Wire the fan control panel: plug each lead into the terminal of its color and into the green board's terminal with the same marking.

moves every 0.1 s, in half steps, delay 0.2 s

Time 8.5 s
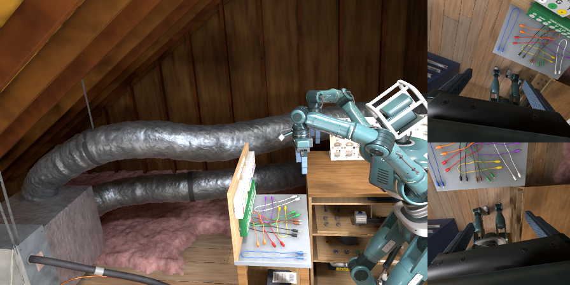C519 R613659682500600500504500600110e665622732 L575651585500600500504500600110e639622555

hold
B503502503
B512509510
B523517519
B532525527
B538530532
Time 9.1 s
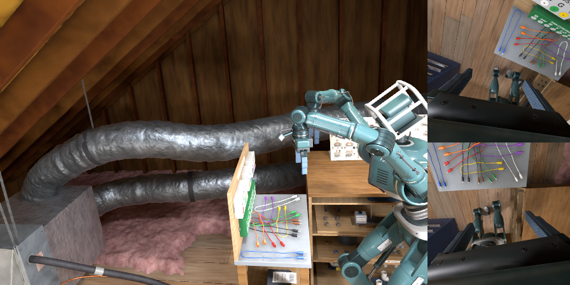C519 R610659678500600500502500600110e662622731 L573651581499600500502500600110e638622553

B540532534
B539530533
B535526530
B527521523
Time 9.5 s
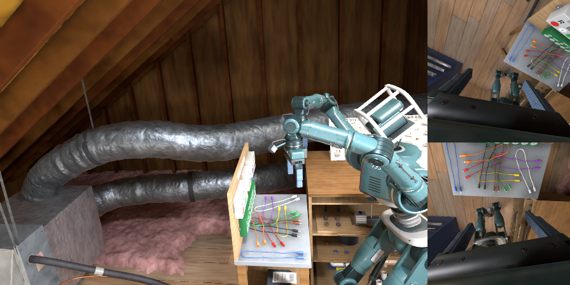C519 R588659656500600500492500600110e637622714 L561651555500600500492500600110e629622535

B517513515
hold
hold
hold
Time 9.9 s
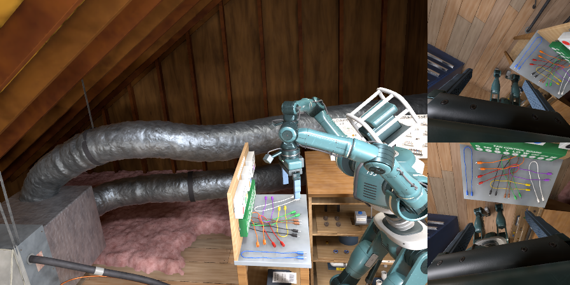C519 R576659640500600501486499599110e618622700 L555652538500600500486499599110e624622521

hold
hold
hold
hold
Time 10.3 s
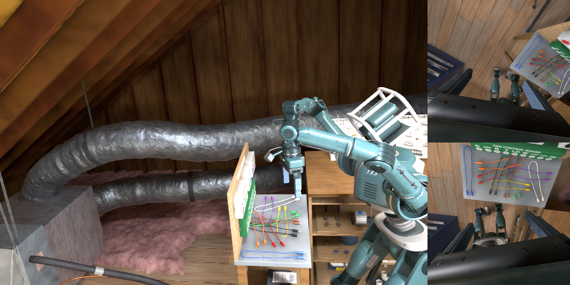C519 R577659641500600500486500599110e618622700 L556651539500600500486500599110e624622521

hold
R500502496498500500500
R503504486492502497500
R507508475486504495500
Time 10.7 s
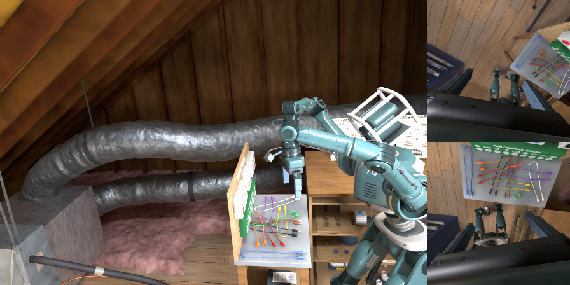C519 R576659641500600500486500599110e618622700 L555651539500600500486500599110e624622521

R508512465481504490500
R513514451473506487500e490510503
R516512439468510483500e489510505
R521506430462516478500e485516506
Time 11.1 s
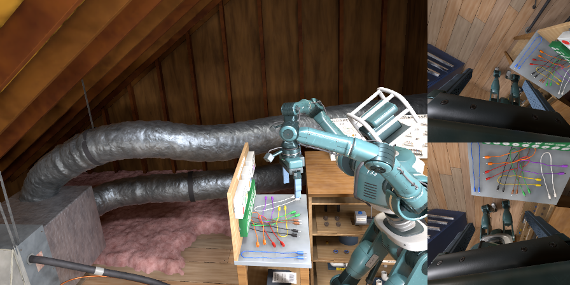C519 R578661635505599488489512599110e617623701 L555651539500600500486500599110e624622521

R524500422457520473500e483520510
R527492416453524467500e481524510
R525480412450528459500e479526512
R521466412449534450500e479530512
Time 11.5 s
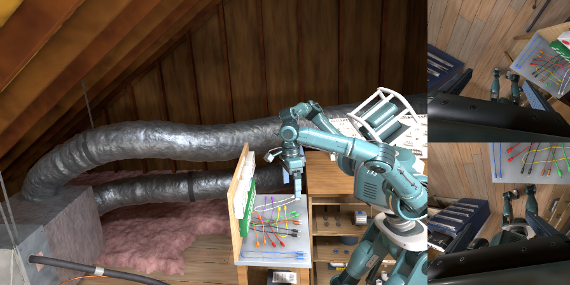C519 R583662619519589459506541591110e614626702 L555651539500600500486500599110e624622521

R513450417448540442500e478532514
R500440424449544434500e480536516
R481434436451548427500e480538516
R461432448454550417500e480540516
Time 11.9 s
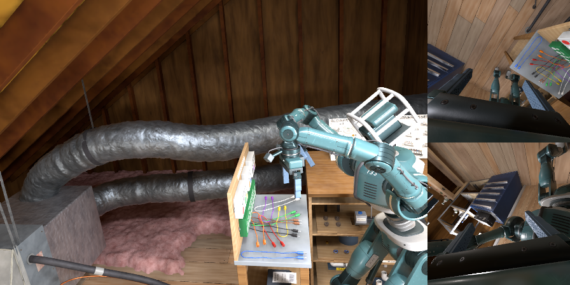C519 R587654600531556423549560563110e609632705 L555651539500600500486500599110e624622521

R439436463457552409500e482542516
R419452482462554403500e484544518
R400474498465554396500e486544519
R390502511469554392500
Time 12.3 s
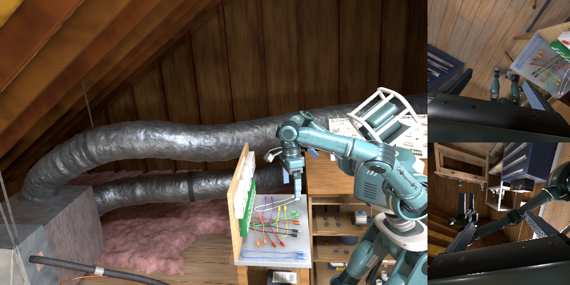C519 R577640590517510402595526519110e605640707 L555651539500600500486500599110e624622521

R387532522475552389500
R394562535480550387500
R407594543484550386500
R427620547490548388500e498538516
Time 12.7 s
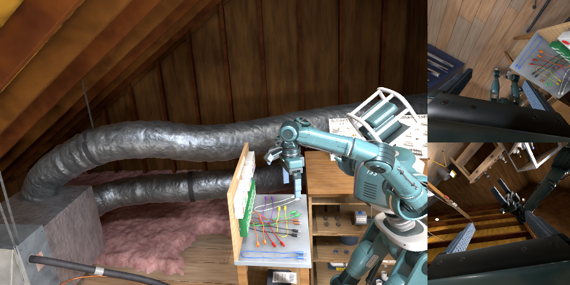C519 R554643593475492404583447483110e602649711 L555651539500600500486500599110e624622521

R451638549494544389500e501536514
R479650550499542391500e502536516
R509652551503538396500e504536517
R535646550506534402500e505530513
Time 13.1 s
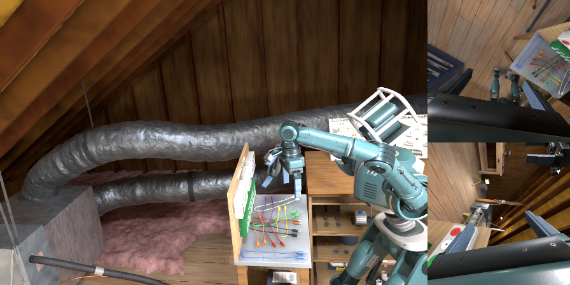C519 R540670603447521418506404471110e602658715 L555651539500600500486500599110e624622521

R555636548510530409500e507528513
R570622544513526415500e507524513
R580604543516524421500e503522506
R586584539517520429500e505518509
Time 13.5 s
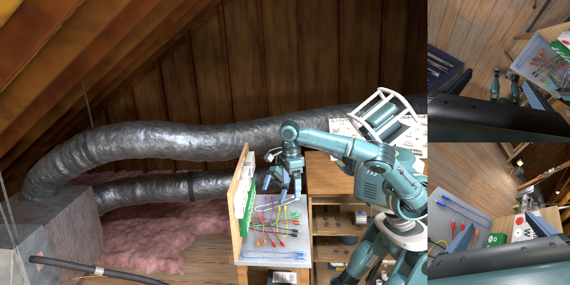C519 R549701614458561433435428475110e603666718 L555651539500600500486500599110e624622521

R583566535514514439500e505518507
R577550530513510449500e505518507
R570538527515508457500
R558528522512506463500
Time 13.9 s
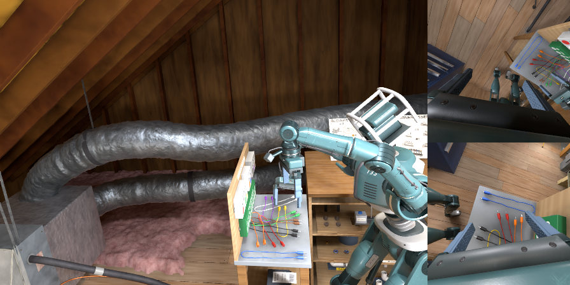C519 R567718622487583446406472480110e604670720 L555651539500600500486500599110e624622521

R543518517509504473500
R529512511506504483500
R515506506503502490500
R506502503
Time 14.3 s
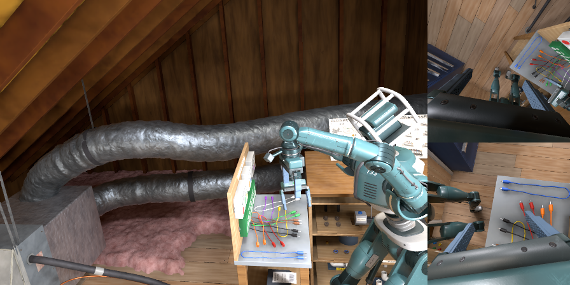C519 R579723627505588453401497484110e605672721 L555651539500600500486500599110e624622521

hold
hold
R490506495500500500460 L512500499
R477514486498500500460 L526500497e521498472
R459528474496500500460 L549500493e537498452
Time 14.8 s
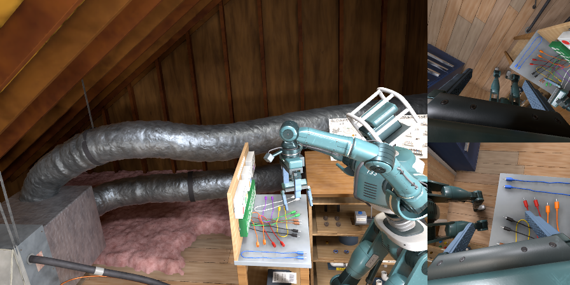C519 R580724627508588453401500484110e606672721 L555651539500600500486500599110e624622521

R443540466494500499500 L571500489
R438548461492500501500 L590498485
R439552463492500501460 L602498485
R445560466494500499460 L606498487
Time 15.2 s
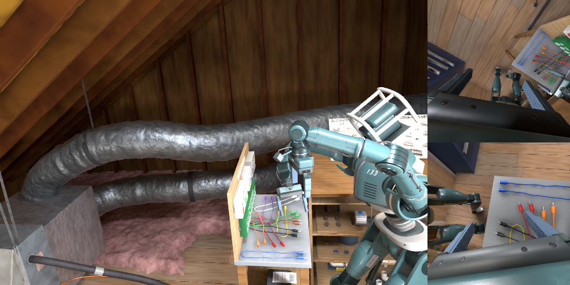C519 R572729622509587451401501484107e599675716 L566652538499600500486500599110e632621512

R451564471494500499460 L604500487
R462564478494502501460 L596500486
R475558485494502501460 L582498488
R486542495496500502463 L559498494
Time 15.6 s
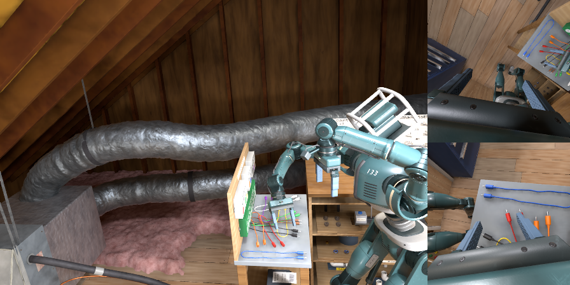C519 R560742615510584447401501483071e592682707 L588651535499600500486500599110e649622498

R494526497e498508496 L535500496e512518479
R498514500498500500500e500500500 L516500498
R500506500
hold
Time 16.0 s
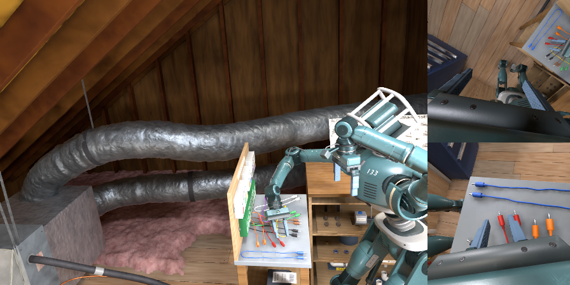C519 R557752613509582444401500483035e590688704 L601651533499600500486500599110e657626491

hold
hold
hold
hold
R498502500
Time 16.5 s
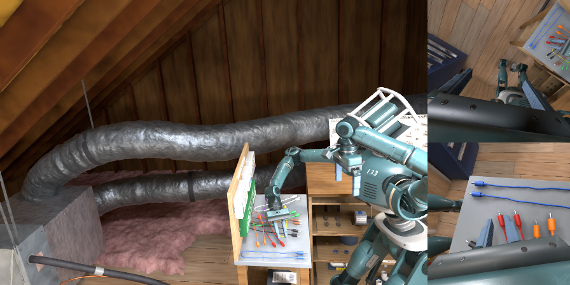C519 R557753613509582444401500484025e590688704 L602651533500600500486500599110e657627491

R496506500500496500500
R494508499500492500500
R494508499500490500500
R494508499
R498510500500498500500
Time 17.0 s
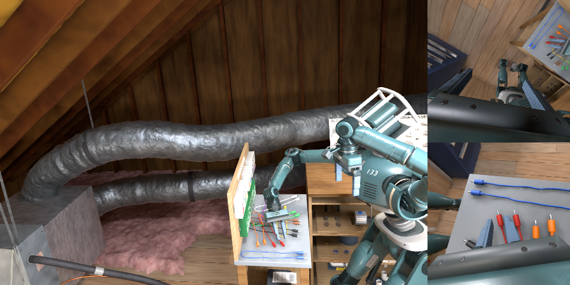C519 R556754613511582444402500480025e590689703 L602651533500600500486500599110e657627491

R500512500
R500512500
R500512500
R500512500
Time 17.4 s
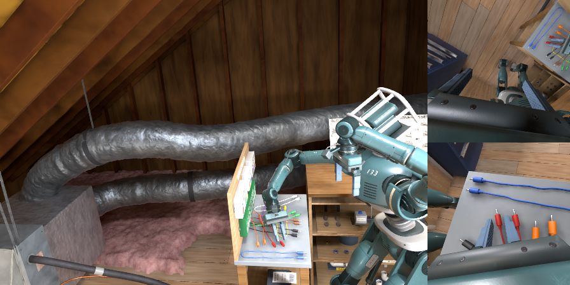C519 R555756613513582444402500478025e589690702 L602651533500600500486500599110e657627491

R500512500
R500510500
R500508500
R500508500
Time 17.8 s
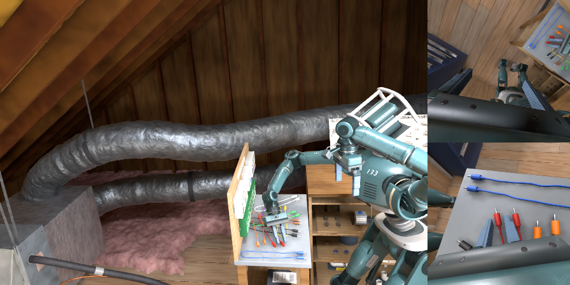C519 R555759613513582444402500478025e589692702 L602651533500600500486500599110e657627491

R500510500
R500510500
R500500500
hold
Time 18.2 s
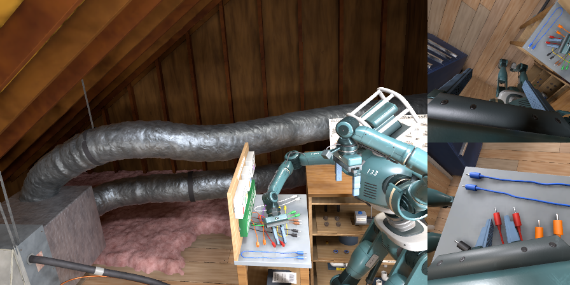C519 R555760613513582444402500478025e589692701 L602651533500600500486500599110e657627491

hold
hold
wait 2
R500498496
R501498494
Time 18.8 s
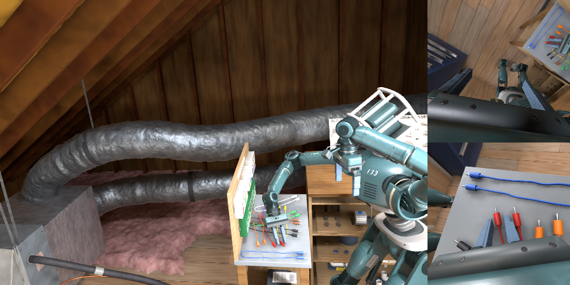C519 R555760613513582444402500478025e589692701 L602651533500600500486500599110e657627491

R500500496
R500504500
R500504500500500500475
hold
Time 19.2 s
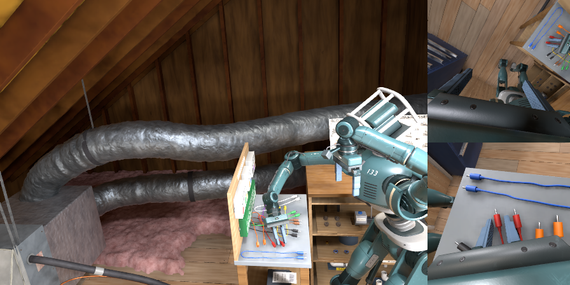C519 R555760612513582444402500478025e589692701 L602651533500600500486500599110e657627491

hold
R496502500
hold
hold
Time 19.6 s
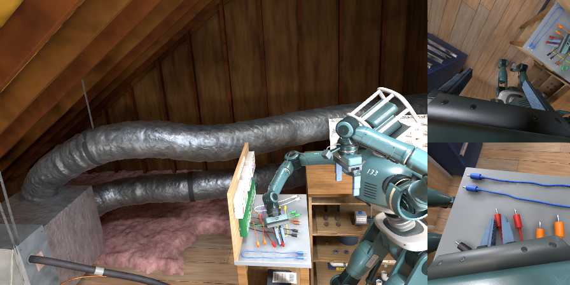C519 R555760612513582444403500478013e589693701 L602651533500600500486500599110e657627491

R500490500500502500500
R498478500500506500500
R496464500500518500500
R496458502500530500500
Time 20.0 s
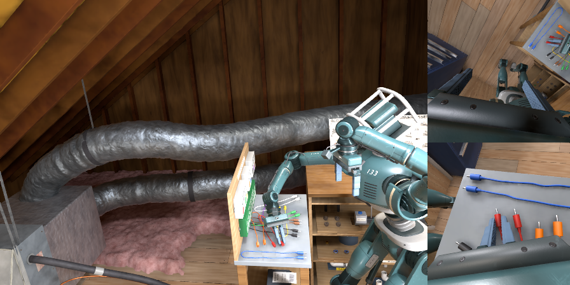C519 R555759612512582444402500479013e589692701 L602651533500600500486500599110e657627491

R494460503500536500500
R492466501498534500500
R494480499498522498500
hold
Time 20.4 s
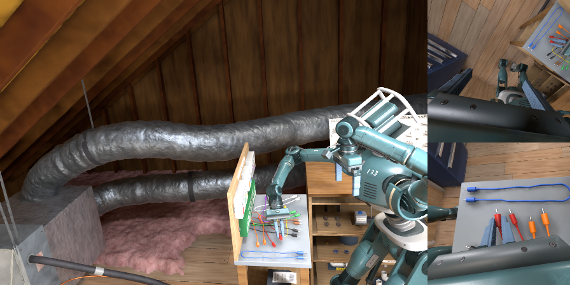C519 R554750613499582443400499501013e591687705 L602651533500600500486500599110e657627491

hold
hold
hold
R502508500502494502500
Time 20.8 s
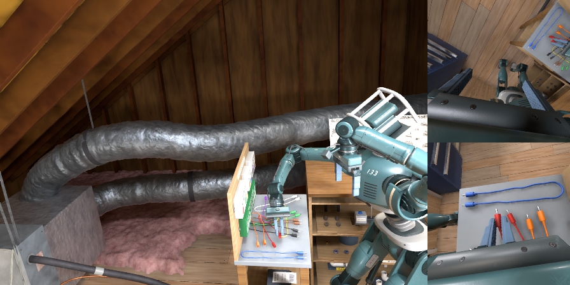C519 R553749612496582442400500508013e592686707 L602651533500600500486500599110e657627491

R506520501502486502500e495506491
R508532499500476500500e493516487
R506538499500472500500e492522483
R504534498500472500500
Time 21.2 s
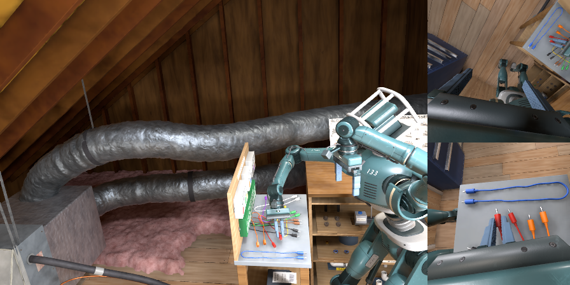C519 R554751612499582443400500500013e591686706 L602651533500600500486500599110e657627491

R504528500500476500500
R502520500500482500500
R500510500500490502510
R500504500
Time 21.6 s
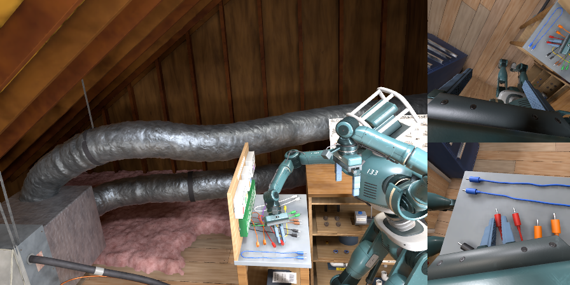C519 R555758612511582444402500481013e590691702 L602651533500600500486500599110e657627491

R500502500500498500500
R500500500
hold
hold
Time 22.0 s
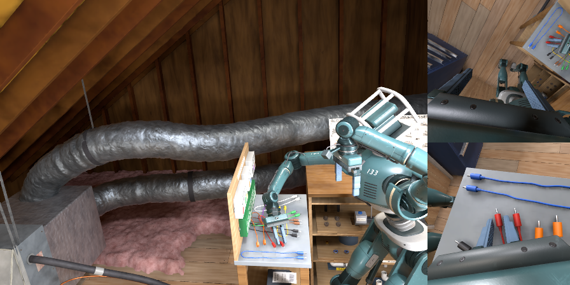C519 R555759612513582444403500477023e589692701 L602651533500600500486500599110e657627491

R500502500
R498506498502502500477
hold
R500502498500500500500
hold
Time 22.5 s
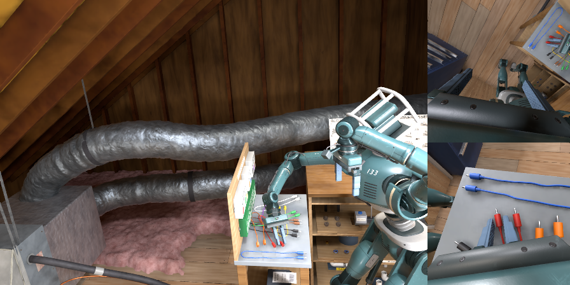C519 R555760612513582445403500478016e589693701 L602651533500600500486500599110e657627491

hold
hold
R500490500500502500500
R500478500500506500500
R496464500500518500500
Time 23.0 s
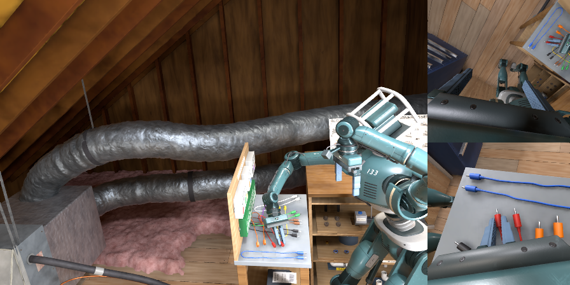C519 R555760612513582445403500478012e589693701 L602651533500600500486500599110e657627491

R494458501500530500500
R492460503500536500500e510464523
R492466501498536498500
R496480500498522498500
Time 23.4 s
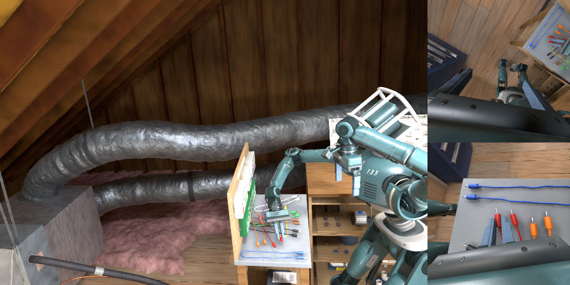C519 R554752612503582443400500494012e590689704 L602651533500600500486500599110e657627491

hold
R500500500
hold
hold
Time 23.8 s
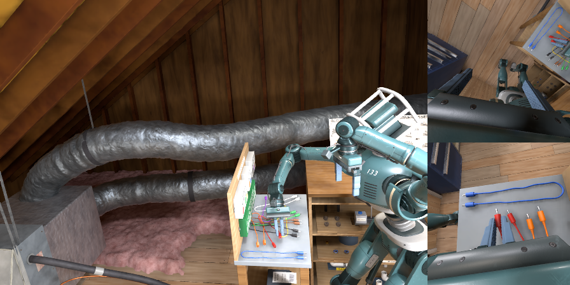C519 R553749612496582443400500507012e591684706 L602651533500600500486500599110e657627491

R502510500500494500500
R504520498500486500500
R506530497500478502500
R508536497500472502500
R506534499500472500500
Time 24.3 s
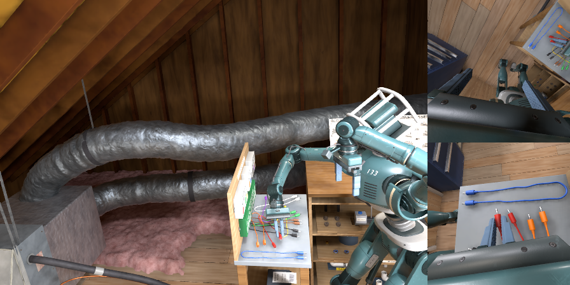C519 R554751612499582443400500503012e591686705 L602651533500600500486500599110e657627491

R504528500502476500500
R502520500502482500500
R500512500500488500511
hold
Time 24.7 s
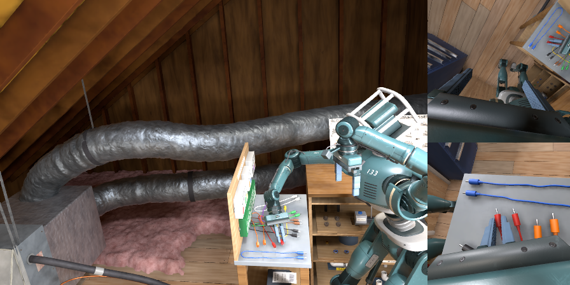C519 R555758612510582444402500483012e590691702 L602651533500600500486500599110e657627491

hold
hold
hold
hold
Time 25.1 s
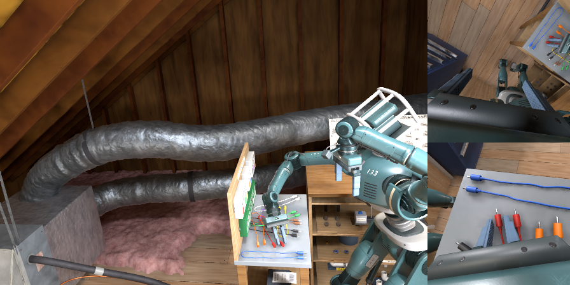C519 R555759612513582444403500477023e589693701 L602651533500600500486500599110e657627491

R500504498
R503508494500500500477
hold
hold
hold
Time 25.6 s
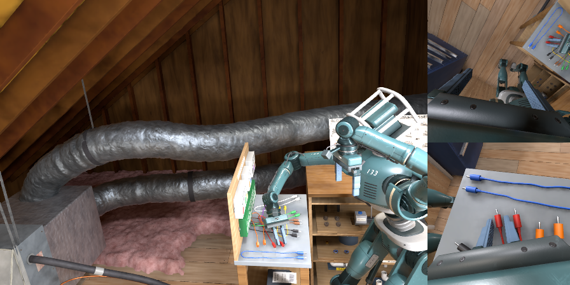C519 R555760611513582444403500477023e589693700 L602651533500600500486500599110e657627491

hold
hold
R498492498
R498478500500506500500e499480506
R496464500500518500500
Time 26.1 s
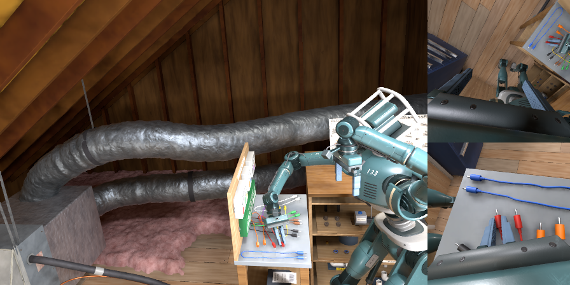C519 R556760611513582444403500477013e589693700 L602651533500600500486500599110e657627491

R494458501500530500500
R494460501500536500500
R492466503498536500500
R494480501498522500500
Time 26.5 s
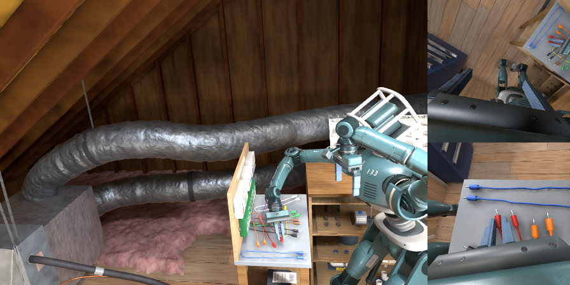C519 R554752611503582443400500494013e590688703 L602651533500600500486500599110e657627491

hold
hold
hold
R504508498500494500500
R506518499500486500500
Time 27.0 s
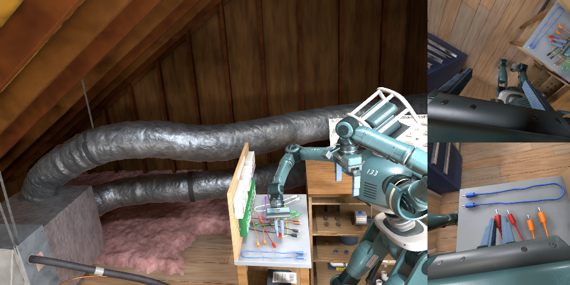C519 R554749611496582443400500507013e591684706 L602651533500600500486500599110e657627491

R506530497500478500500
R508538497502472500500
R506534499502472500500
R504526500500476500500
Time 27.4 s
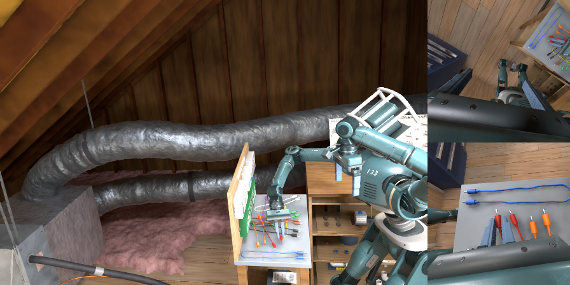C519 R555752611501582442400500497013e590687704 L602651533500600500486500599110e657627491

R502520500500484500500
R500512500500490500510
hold
hold
